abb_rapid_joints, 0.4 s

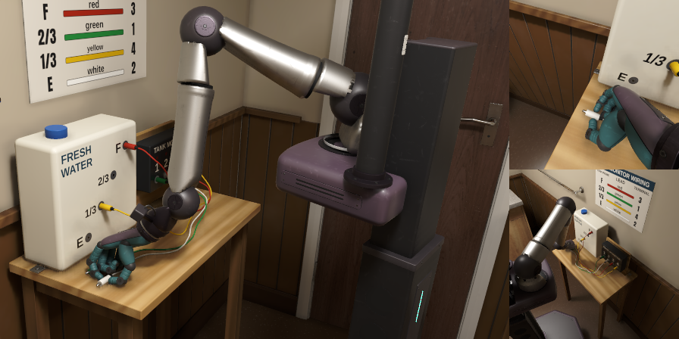R joints -38 71 20 105 20 -42 11, 353 437 796, -11 42 -90, 97 25 0, 5, tips 18 33 106, 18 63 108, 6 43 74, -10 40 65, -21 39 59. Torso joints 776. Base. Camera -423 996 1420, 56 -75 -35, -78 -62 8
MoveAbsJ [-38.1,70.6,19.5,104.6,20.0,-41.7,10.9], vmax, fine, tool0;
g_MoveTo 5.4;
Set_thumb [17.8,32.7,106.5];
Set_index [17.9,62.8,108.0];
Set_middle [6.5,43.4,73.6];
Set_ring [-9.7,40.2,65.2];
Set_little [-21.3,39.2,59.1];
Set_torso [775.9];
Set_base [0.0,0.0,0.0];

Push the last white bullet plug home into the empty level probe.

MoveAbsJ [-38.1,70.7,19.5,104.6,20.1,-41.7,10.9], vmax, fine, tool0;
g_MoveTo 0.0;
Set_thumb [16.9,36.5,106.6];
Set_index [18.3,58.8,108.1];
Set_middle [6.5,43.5,74.1];
Set_ring [-9.8,40.3,65.8];
Set_little [-21.1,39.2,59.2];
